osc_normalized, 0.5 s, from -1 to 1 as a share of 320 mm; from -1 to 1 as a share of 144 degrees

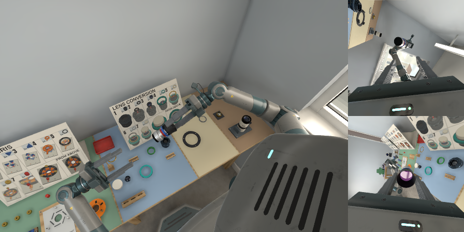R 488 -90 321, 0 88 -47, 0 -47 -88, 62. L 453 149 300, 0 -97 26, 55 21 81, 72. Base. Camera 123 120 1004, 49 -30 -82, -49 -87 3

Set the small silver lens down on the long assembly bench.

[0.204, -0.413, -0.095, -0.197, 0.001, 0.000, 0.20, 0.002, 0.009, 0.000, 0.000, 0.000, 0.000, -0.13, 0.000, 0.000, 0.000]
